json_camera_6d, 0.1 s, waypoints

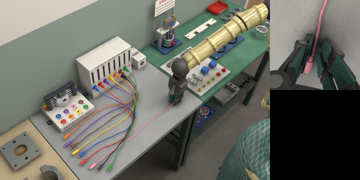R 209 48 1499, 0 66 75, -67 -56 49, 20. Camera 1174, 0 -66 -75
{"arm": {"position": [0.209, 0.048, 1.499], "rotation": [-0.743, 0.505, -0.440, -0.670, -0.560, 0.487], "gripper": 0.020}}

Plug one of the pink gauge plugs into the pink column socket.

{"arm": {"position": [0.209, 0.050, 1.500], "rotation": [-0.737, 0.511, -0.443, -0.676, -0.557, 0.483], "gripper": 0.020}}
